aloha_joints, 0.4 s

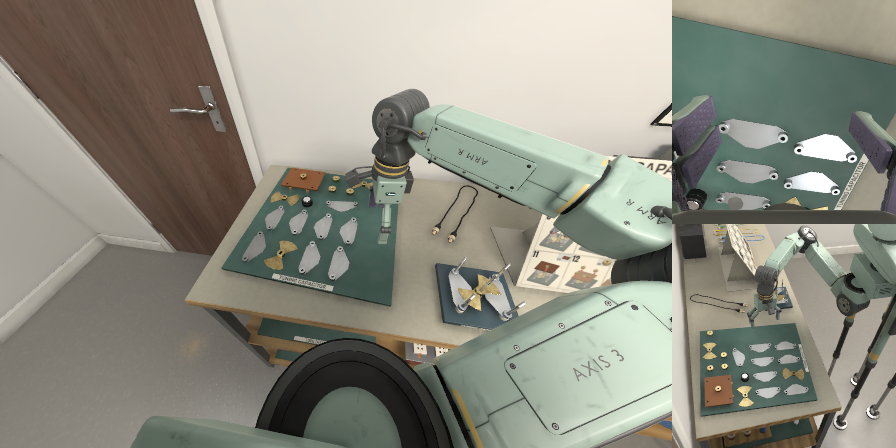R joints 70 110 -75 120 -65 93 -44, 614 -38 99, -1 -1 -100, -99 -12 1, 108. Torso joints 587. Base. Camera 234 11 495, 67 10 -74, 15 -99 0
[1.220, 1.921, -1.314, 2.089, -1.139, 1.617, -0.764, 0.90, 0.587, 0.000, 0.000, 0.000]

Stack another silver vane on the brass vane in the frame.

[1.025, 1.876, -1.397, 2.040, -1.223, 1.581, -0.501, 0.90, 0.586, 0.000, 0.000, 0.000]
